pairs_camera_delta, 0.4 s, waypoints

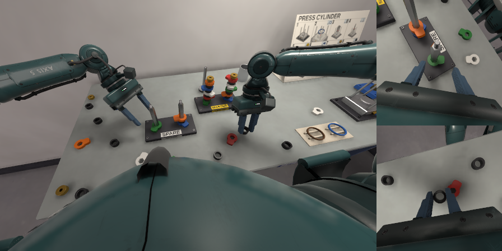R 206 12 447, 7 83 55, -98 16 -12, 29. L -160 -35 455, 50 71 50, -49 71 -51, 62. Base. Head -11 53. Camera 426, 0 -60 -80

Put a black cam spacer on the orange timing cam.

R: position x=-99 y=-52 z=-30 rotation rx=-0.1 ry=-0.1 rz=+0.0 grip=-29 | L: position x=-80 y=+47 z=-31 rotation rx=-0.4 ry=+5.8 rz=+7.7 grip=-16 | base forward=+0 left=+0 turn_left=+0.0 | head pan=-0.1 tilt=-0.1
